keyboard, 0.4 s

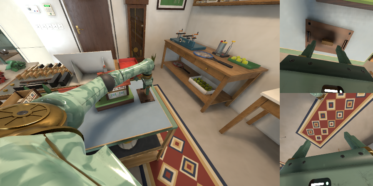R 493 293 -278, 1 100 0, 35 0 94, 110. L 53 472 556, 0 100 0, -25 0 97, 66. Base. Head 39 42. Camera 538, 1 67 74, 100 -1 0

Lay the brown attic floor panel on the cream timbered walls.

L> a1 f13 w2 x7
